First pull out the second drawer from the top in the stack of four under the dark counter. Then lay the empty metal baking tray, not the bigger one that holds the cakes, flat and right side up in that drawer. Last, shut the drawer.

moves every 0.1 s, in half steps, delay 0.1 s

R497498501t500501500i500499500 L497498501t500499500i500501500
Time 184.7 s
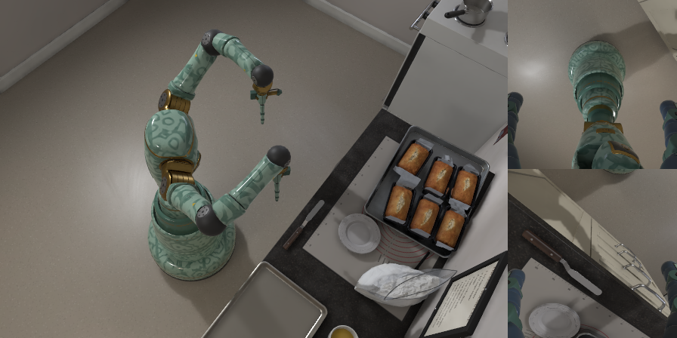C562 R519787389500600500487500599083t500451596i500549597e473761349 L508784458499600501513501401083t500550596i500451597e467754504

R494496504503502499500t500504501i500494502 L502504501496498499500t500495502i500508503
R489490507504504499500t500510503i500484504 L509512503493496496500t500483504i500526504
R480482510509506499500t500505501i500493502e501508492 L522522505486494491500t500496501i500504501
R472474516514510496500t500512502i500482502e500514487 L534534505477490488500t500486502i500522501
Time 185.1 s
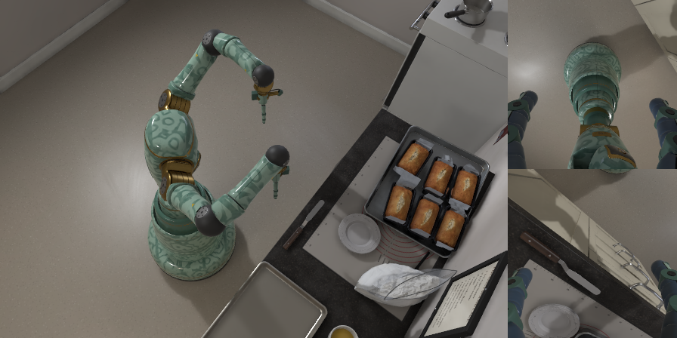C562 R518786390500600502488498599077t500455598i500543599e473761349 L509785458501600498514498401074t500543599i500459599e467755505

R468470519518512496500t500501500i500499500e494510487 L540544505473486487500t500505497i500492496
R465468522520514496500t500512501i500483500e489508488 L544548506472486484500t500495500i500509500
R463466523521514494500t500497498i500506498e491508489 L546550507470486484500t500483498i500525494
R463464523521514494500t500493497i500513496e494510487 L548550508468486483500t500496499i500502499
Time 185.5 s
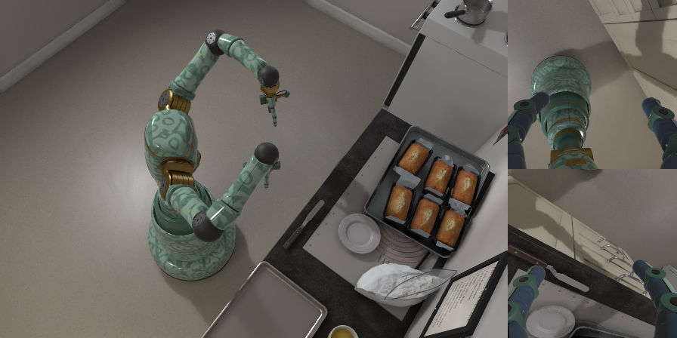C562 R511779394504599516498484599052t500466599i500529601e471764345 L520796459514596477523475406057t500537599i500469600e469761512

R463464521522514497500i500515496e497508491 L547550505468486483500t500487497i500515495
R463466521522514497500t500496498i500508497e497508491 L547550505470486484500t500509498i500485499
R463466521520514496500i500502499e498508493 L547550505470486484500i500485499
R463466521521514494500t500502500i500499500e497506495 L547550505470484484500t500507499i500487500
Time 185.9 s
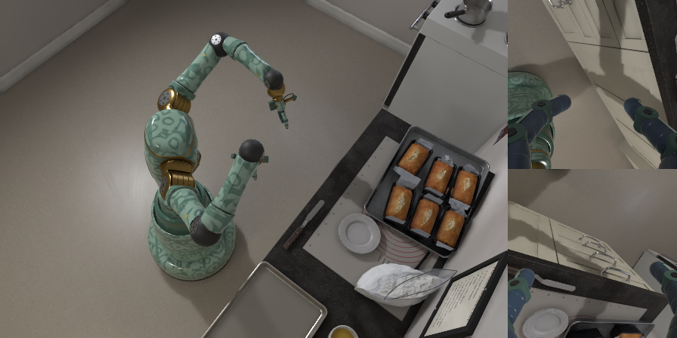C562 R504772399510594532508468594074t500457596i500542597e469766343 L531807459529586457528450418041t500529597i500478597e471771519

R463466523521514494500e497506495 L547550505470484484500i500493499
R463466523520514496500t500502500e499504497 L547550505470486484500t500498500i500500499
R463468521520514496500t500505501i500494501e501504498 L549550506470486484500t500494500i500505500
R463466521523514495500t500514501i500480501e501502498 L547550505470486484500t500489500i500514499
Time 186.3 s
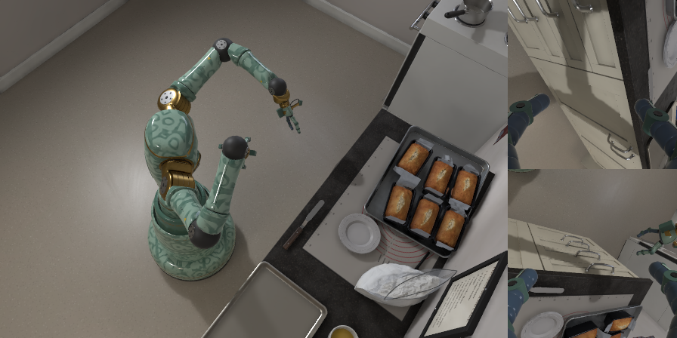C562 R496764404518588544516453587070t500459596i500541597e468767342 L543819460544570443529429435053t500532596i500468597e473781523

R463466521523514495500t500506501i500489501 L547550505470486484500t500492499i500511499
R463466521520514496500t500518499i500472496e501498503 L547550503468486483500t500480495i500529490
R463466523520514496500t500494499i500509499e506498506 L547552503468486483500t500498500i500502500
R463468523520514496500t500493499i500509499e504496506 L547552505470484484500t500504501i500493502
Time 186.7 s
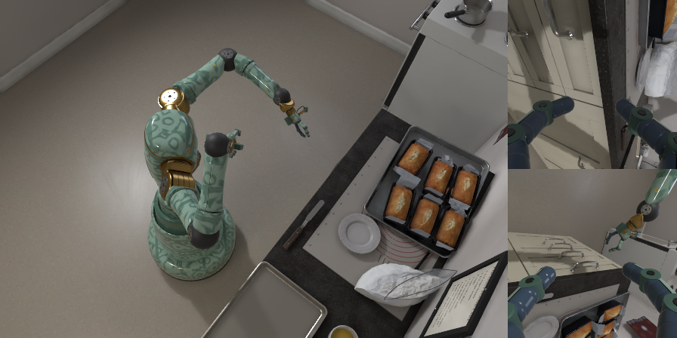C562 R489757409526579556524439575034t500474597i500520597e468767341 L554830461558548434525413457016t500516594i500489593e476795524

R463468521521514494500t500489499i500517499e503494505 L545548504472484484500t500511502i500484504
R466468520518514496500i500509499e504492508 L543546504473486485500t500506501
R473474516516510497500e504492508 L535540503477488488500
R481482513511506497500e504496506 L524528504484492492500
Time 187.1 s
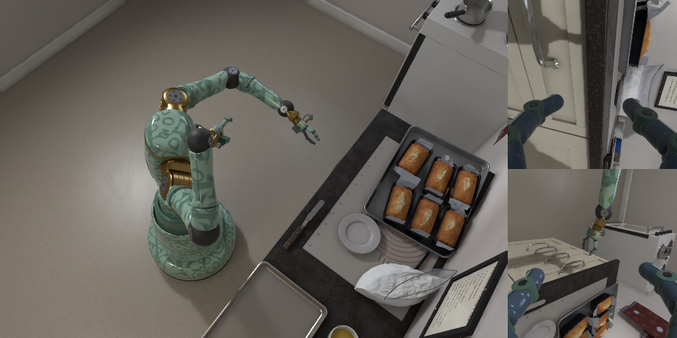C562 R482750414535569563529428563061t500463596i500536597e468765343 L565840461569527433518404479038t500525596i500476597e479816520

R487490506507504498500e505498504 L512514502491496495500
R493496502
hold
hold
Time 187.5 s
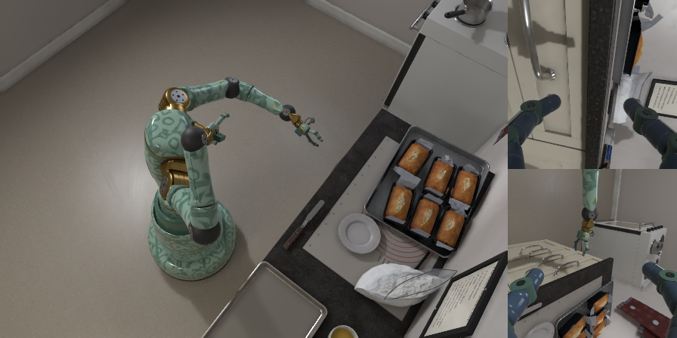C562 R480748415537566566530425559063t500463596i500537597e469764343 L567843462572521433515402486040t500526597i500475597e478826515

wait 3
R496498501 L496496501
hold
hold
L496498499
hold
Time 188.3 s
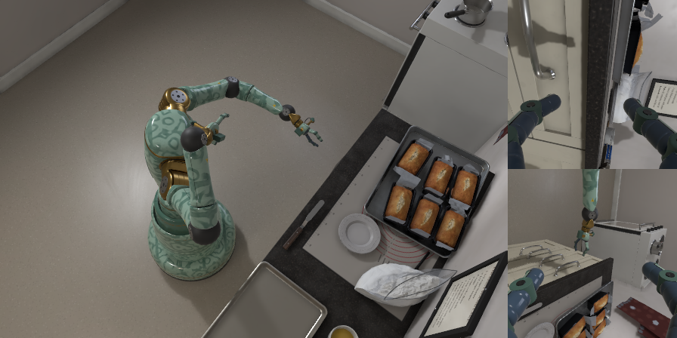C562 R480748415537566566529425559063t500463596i500537597e469764343 L567843462572521433515402486040t500526597i500475597e478826516

R497500501
R497506501e513508506 L497504501e501510496
R497514501e524522510 L497514501e503520499
R500524500e530532512 L498526499e503530499
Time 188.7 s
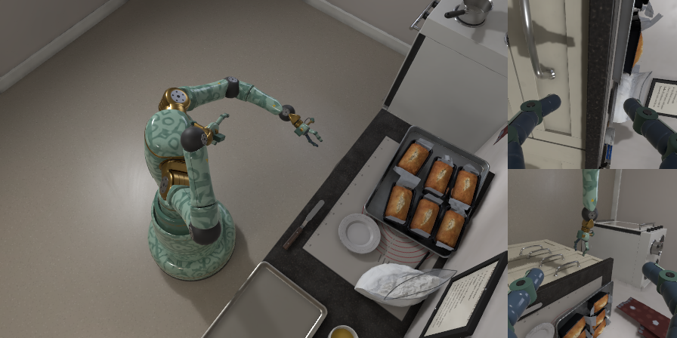C562 R480749415537566565529425559063t500463596i500537597e470765344 L567843461572521433515402486040t500526597i500475597e478827516

R500534500e530540512 L498534499e503540499
R497542501e526546511 L498542499e503548499
R497548501e527550509 L497550501e503552499
R498544499e523546508 L497544501e504546501
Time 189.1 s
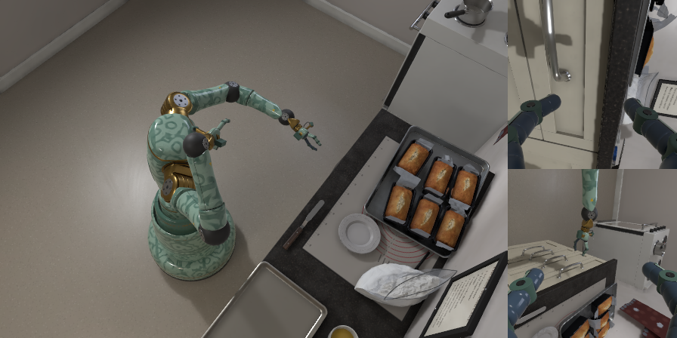C562 R480756415537566566530425559063t500463596i500537597e475773346 L567852461572521433515402486040t500526597i500475597e478835516

R498538499499500502500e518542508 L498536499e505542504
R497540501e520544509 L498538499499500502500e505544504
R497542501e520546509 L498540499e505546504
R497542501e518546508 L498540499e505544504
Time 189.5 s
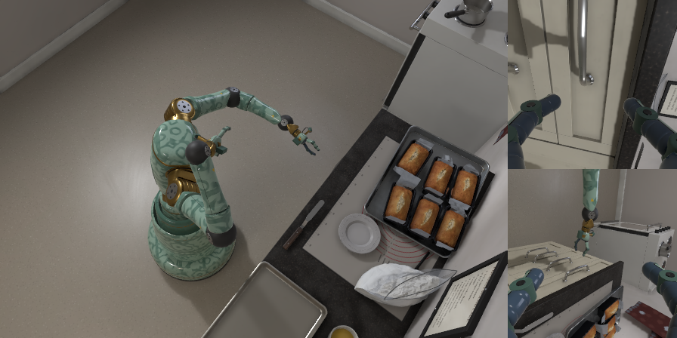C562 R480766415537566565530425559063t500463596i500537597e480783348 L567862462571521433516402486040t500526597i500475597e479845517

R497540501e518544508 L497540501e505544504
R498542499e518544508 L497540501e503544503
R498540499e516542508 L496538499e505542504
R497538501e516542508 L496538499e505542504
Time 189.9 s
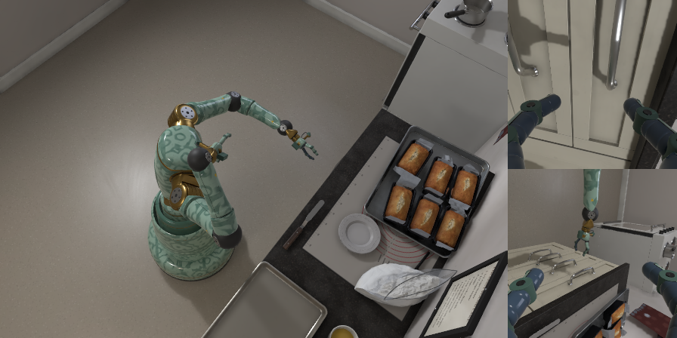C562 R480775415537566565530425559063t500463596i500537597e483793349 L567870462571522433516402486040t500526597i500475597e480854519

R497536501e516540509 L498536499e507540504
R497538501e516542508 L498538499e507538504
R498540499e516542508 L498538499e507540504
R496540499e516542508 L496536499e506540506
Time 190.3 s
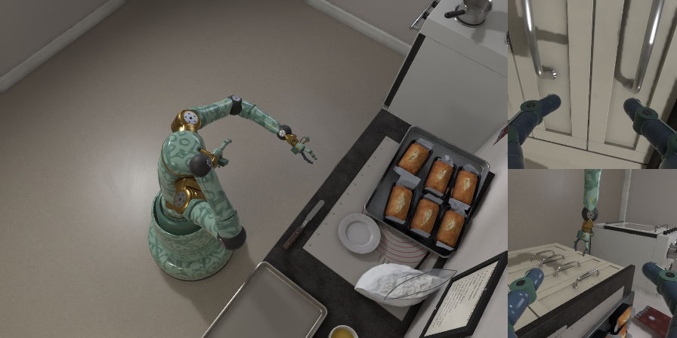C562 R481784415537566565530425559063t500463596i500537597e486802351 L567879462571522433516402486040t500526597i500475597e481863520

R496540501e516542508 L496538499e506540506
R496540501e516542508 L498538499e507540504
R498538499e516540508 L498536499e507538504
R498536499e516540508 L498534499e506536506
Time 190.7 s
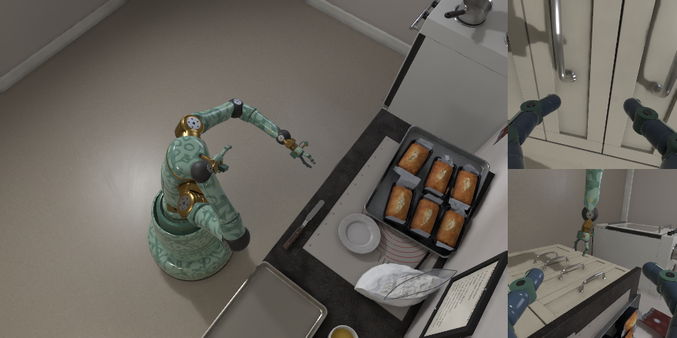C562 R480794415537566565530425559063t500463596i500537597e490811353 L567890462571522433516402486040t500526597i500475597e482871522

R496538501e516540509 L496536499e508536507
R496536501e517538512 L496532499501500498500e509530509
R494526500e514532515 L496524499e511518510
R494516500501500498500e511522512 L496512499e510510508
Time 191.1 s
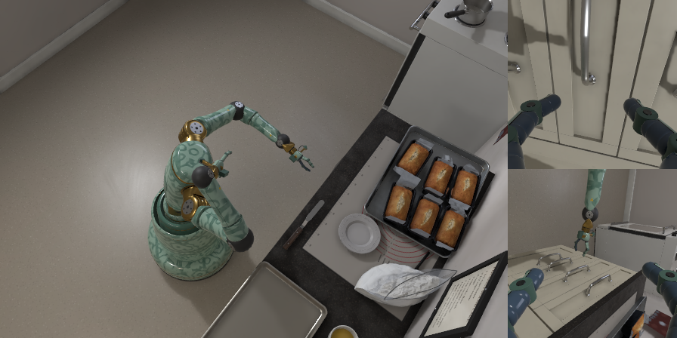C562 R480803415537566565530425559063t500463596i500537597e493819355 L567898462572521433516402486040t500526597i500475597e483878524

Re508512507 Le506504502
R496502499
hold
hold
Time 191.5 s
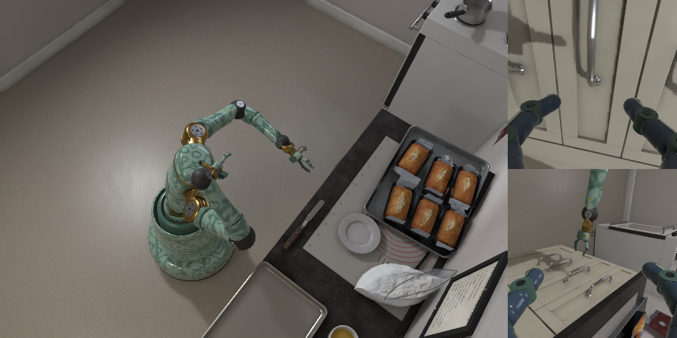C562 R479805415537566566529425559063t500463596i500537597e494821357 L567899462572521434515402485040t500526597i500475597e484878526

hold
L509502491t500497500i500503500
L523506482t500491499i500513498e518528470
L541512472t500495500i500504500e529540451
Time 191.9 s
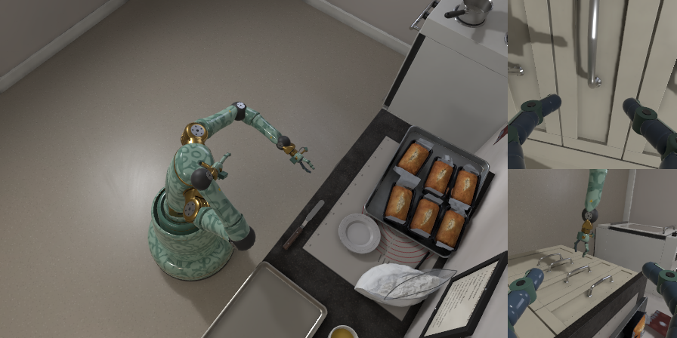C562 R480805415537566566530425559063t500463596i500537597e494821356 L568900461572521433516402485039t500525597i500475597e485879525

L556516464t500494499i500507499e539548429
L562518460500502500500t500483494i500523491e541544415
L560516459t500494498i500508498
L553512463t500486495i500519492
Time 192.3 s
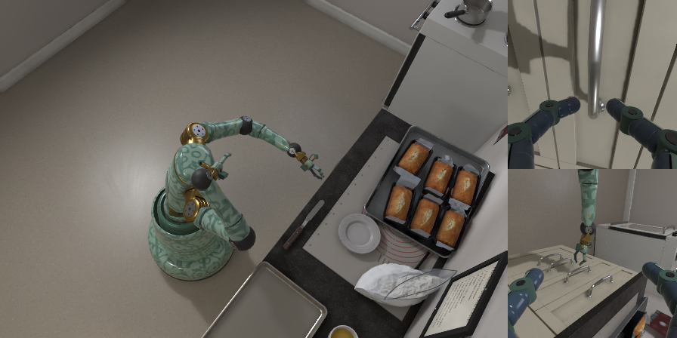C562 R480805415537566565530425559063t500463596i500537597e494821356 L582904452571521433515402485006t500510594i500493593e493888511

L539506471t500508504i500489505
R497498501 L523500480
L521498482t500501502i500499503
L509498491t500494498i500509497
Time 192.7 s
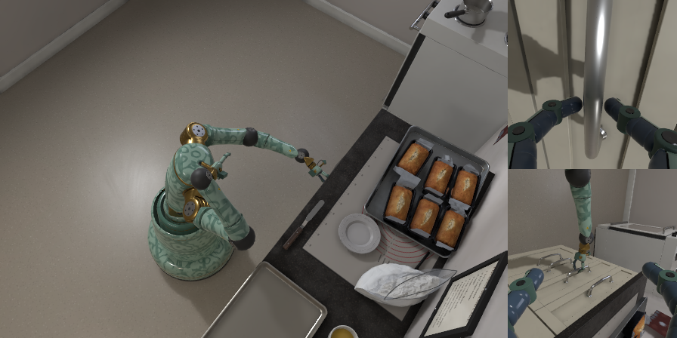C562 R480805415537566565530425559063t500463596i500537597e494821357 L589905447570521432515402485016t500514596i500487596e498890497

Lt500491497i500513495
L496496501t500498501i500500502
Lt500500502i500498503
Lt500500502i500499503
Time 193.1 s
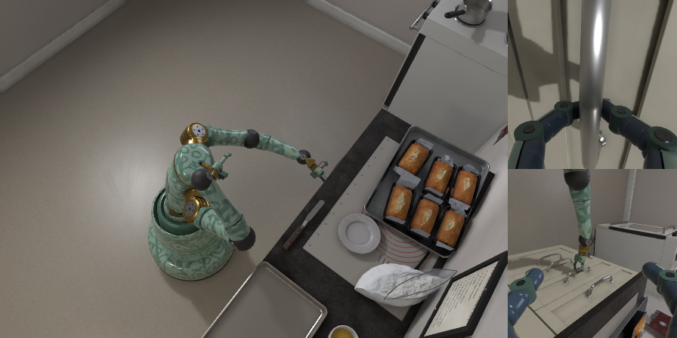C562 R480805415537566566530425559063t500463596i500537597e494821356 L590905446571521433515402485001t500507595i500495595e500889494

Lt500497501i500502501
Lt500496500i500504500
Lt500495500i500504500
Lt500488494i500517490
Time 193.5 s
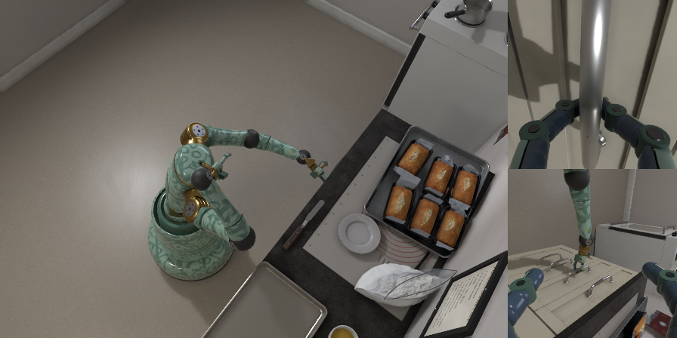C562 R480805415537566566530425559063t500463596i500537597e494821356 L590905446571521433515402485000t500505596i500496597e499889494

Lt500476481i500532469
L497498501t500473476i500535461
Lt500480485i500528475
Lt500488492i500520487
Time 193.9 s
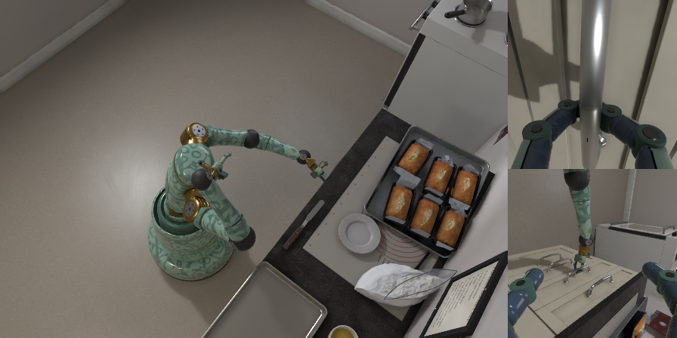C562 R480805415537566566530425559063t500463596i500537597e494821356 L591905446571521433515402485000t500502595i500497596e500889494

Lt500497497i500509495
Lt500500499i500504498
L495496503i500503498
hold
hold
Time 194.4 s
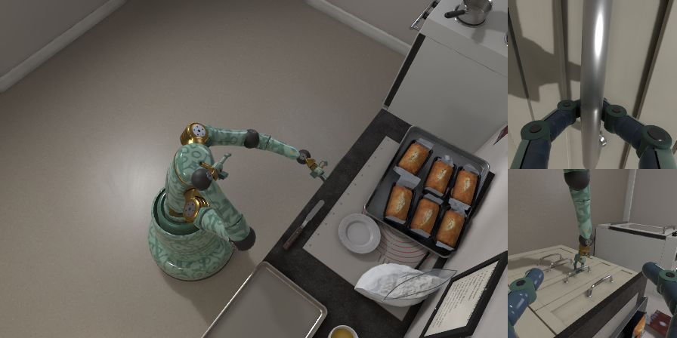C562 R480805415537566566530425559063t500463596i500537597e494821356 L590905446571521433515402485000t500505595i500497596e499889494

hold
L492498504t500498499
L490498505
L489496507
L487496508t500484490i500521484
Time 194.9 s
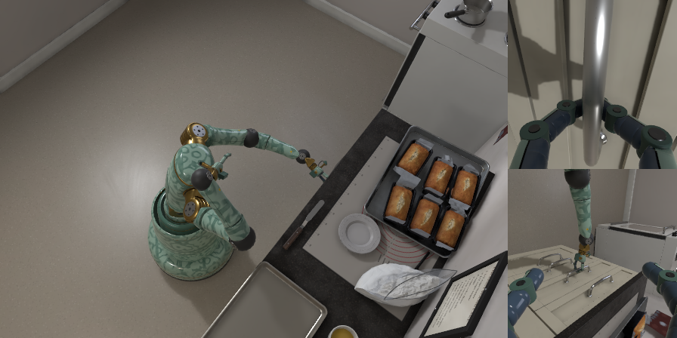C562 R480805415537566566530425559063t500463596i500537597e494821356 L590905447571521433515402485000t500505595i500497596e499889496

L484496511t500473476i500533463
L480496515t500470468i500534450
L472498520t500472470i500533453
L466498525t500473472i500532455
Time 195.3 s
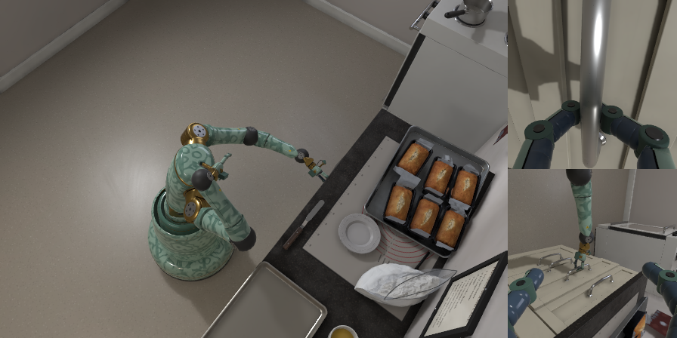C562 R480805415537566566530425559063t500463596i500537597e494821356 L588905447571521433515402485000t500502594i500501594e498890499

L461498529t500473473i500532456
L455498533
L444498540i500533456
L435498548t500472473
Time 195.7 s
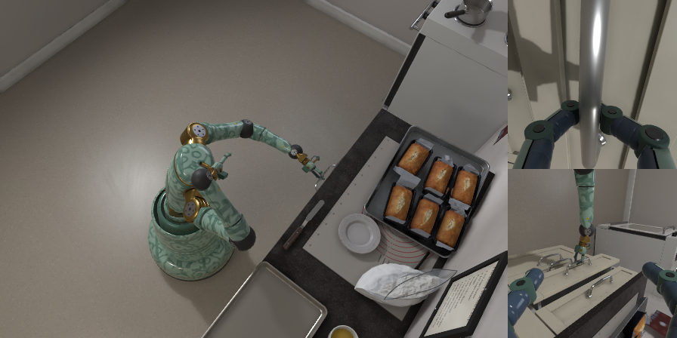C562 R480805415537566566530425559063t500463596i500537597e494821357 L581905454571521433515402485000t500501593i500500593e492890510

L427496556
L421496560
L416498561i500533455
L416498563
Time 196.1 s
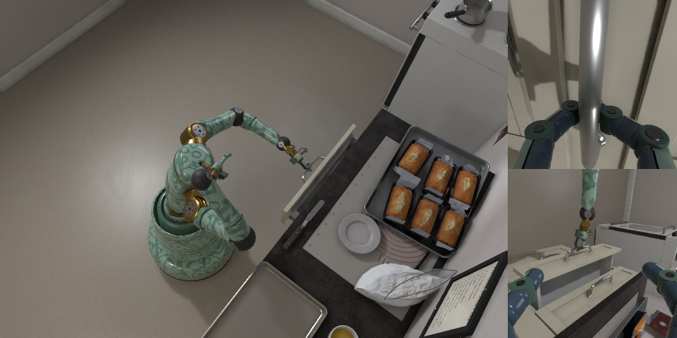C562 R480805415537566566530425559063t500463596i500537597e494821356 L568905463571521433515402485000t500501594i500500594e480888525

L416498563
L416498563
L416498563
L416498561
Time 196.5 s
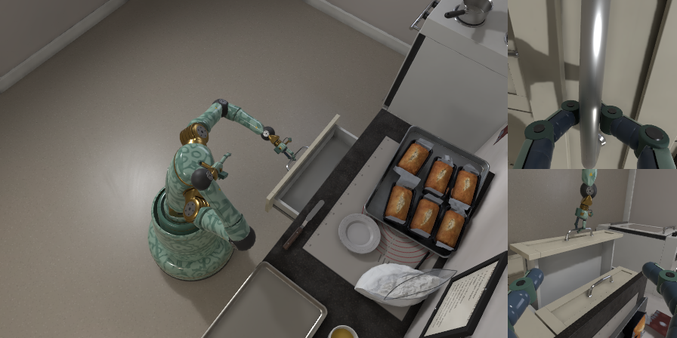C562 R480805415537566566530425559063t500463596i500537597e494821356 L549905478571521433516402486000t500502594i500500594e462887535

L422498558
L427498554501502498500
L434498547
L440498541
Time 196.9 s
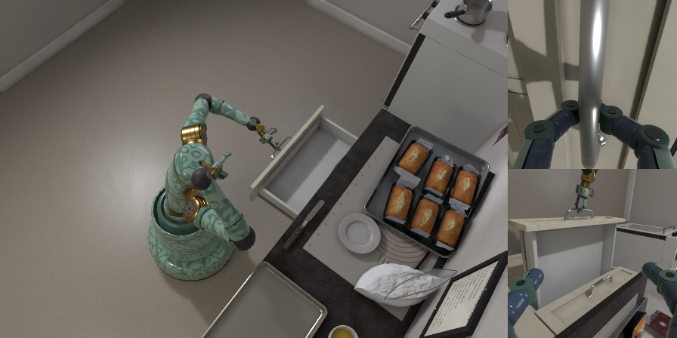C562 R480805415537566566530425559063t500463596i500537597e494821356 L534905490571521433516402486000t500501594i500500594e442885540

L451498534
L459498528
L467500523i500534452
L475500517t500480484i500531466
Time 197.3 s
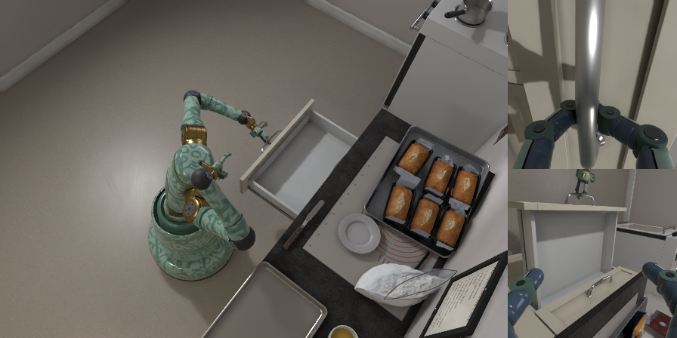C562 R480805415537566565530425559063t500463596i500537597e494821356 L522905499571520433515402486000t500500593i500499595e431880541

Lt500496498i500513492e491492501
L493500502t500512503i500491501
L496500501502500501500t500518503i500484500
Lt500516503i500486500
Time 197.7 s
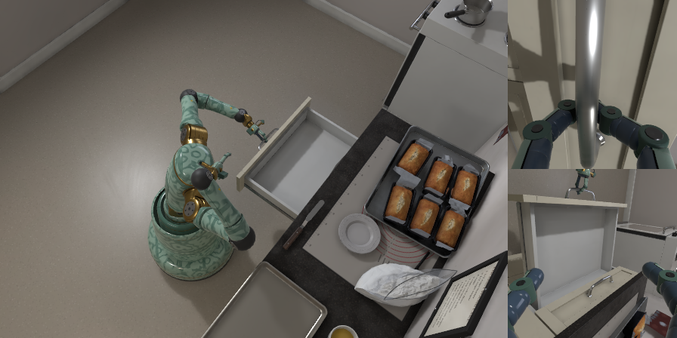C562 R480805415537566565530425559063t500463596i500537597e494821356 L519905501571520433515402486000t500501593i500497597e428879541

L498498499500500500500
hold
Lt500502500
Lt500502500i500497500
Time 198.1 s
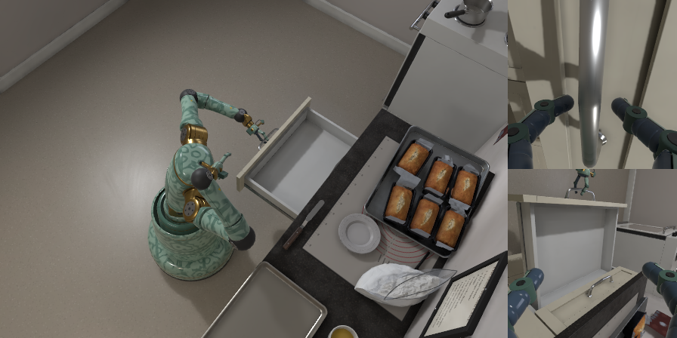C562 R480805416537566565530425559063t500463596i500537597e494821356 L519905501571521433515402486025t500518596i500483597e428879541

L490498505t500502500i500498500
L482498511t500502500i500497500
L476498515
L473498518i500499500
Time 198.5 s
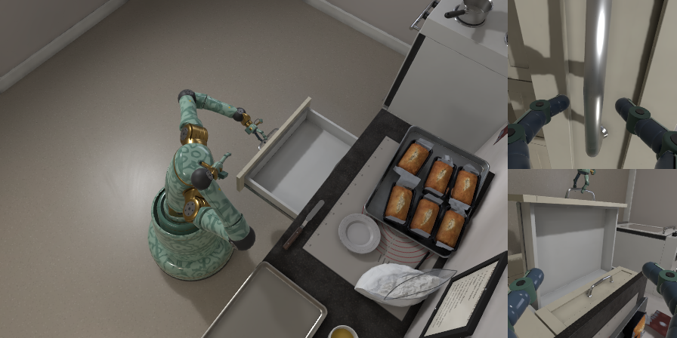C562 R480805416537566565530425559063t500463596i500537597e494821356 L517905503571521433515402486029t500520596i500480597e426879540

L475498517
L482498511
L490498505
hold
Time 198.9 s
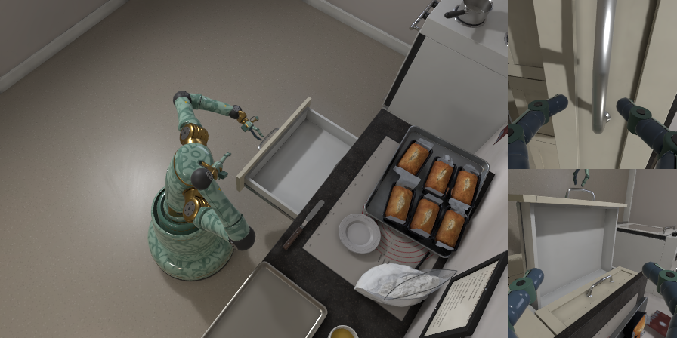C562 R480805416537566565530425559063t500463596i500537597e494821356 L512905506571521433515402486031t500521596i500479597e421880539

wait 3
L501498498
L501498496
hold
hold
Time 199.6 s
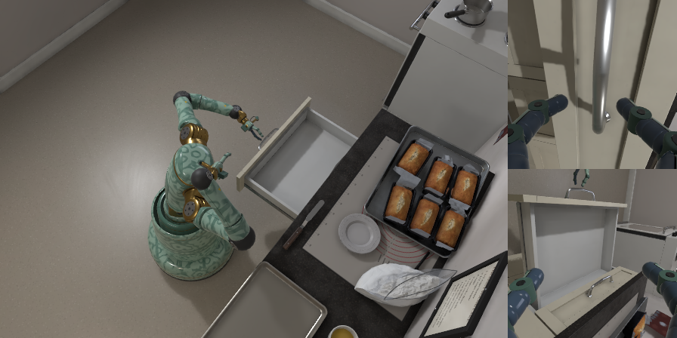C562 R480805416537566565530425559063t500463596i500537597e494821356 L512905506571521433515402486031t500521596i500479597e421880539

hold
L498496499
R496492499 L498490499
R496486499e501488503 L498484499e501496498
R496480499e501482503 L498478499e499492496
